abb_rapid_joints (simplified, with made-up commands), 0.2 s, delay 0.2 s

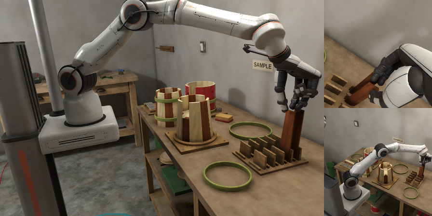R joints 34 47 60 -138 -51 144, 769 -364 220, 0 0 -100, 100 -1 0, 22, tips 21 45 176, 33 88 178, 9 88 178, -14 57 94, -30 55 85. Torso joints 585. Base. Camera 126 -1004 494, 25 92 -30, 96 -29 -8
MoveAbsJ [33.8,47.3,60.0,-138.0,-51.3,144.5], v10, fine, tool0;
g_MoveTo 21.5;
Set_thumb [21.1,45.0,176.3];
Set_index [33.3,87.5,178.1];
Set_middle [9.1,88.2,178.2];
Set_ring [-13.8,57.4,93.8];
Set_little [-30.0,55.1,84.7];
Set_torso [585.2];
Set_base [0.0,0.0,0.0];

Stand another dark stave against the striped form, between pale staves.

MoveAbsJ [34.5,45.6,64.7,-136.8,-48.5,140.7], v100, fine, tool0;
g_MoveTo 21.7;
Set_thumb [21.2,44.2,176.4];
Set_index [33.3,87.4,178.1];
Set_middle [9.0,88.5,178.2];
Set_ring [-13.8,57.5,93.6];
Set_little [-29.7,55.0,84.6];
